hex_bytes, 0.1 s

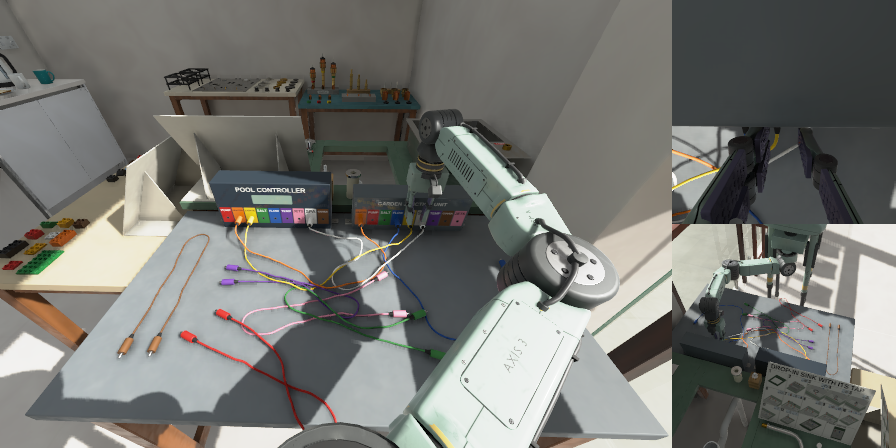R 224 432 570, 0 100 3, 100 0 -2, 27. Base. Camera 516, 0 63 78, 100 0 0

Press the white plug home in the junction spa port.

7F186B80F800800800C5B800800800
